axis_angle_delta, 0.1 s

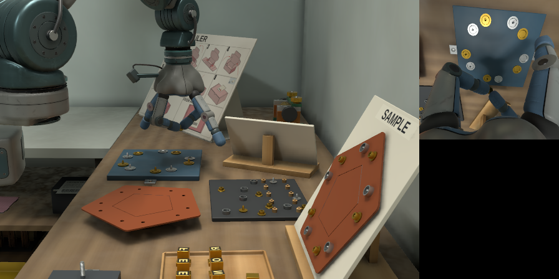R 506 45 75, 1 -1 -100, 92 38 0, 6, tips 0 -12 127, 115 0 145, 0 13 128, -115 0 145. Base. Camera 81 -976 358, 42 87 -26, 90 -44 0

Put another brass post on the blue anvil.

position: 1.1 4.6 -2.3; rotation: 0.21 0.19 -0.96 1.0; gripper: 0.4; thumb: 0.0 0.1 -0.1; index: 0.0 0.0 0.0; middle: 0.0 -0.1 -0.1; ring: 0.0 0.0 0.0
base: 0.0 0.0 0.0
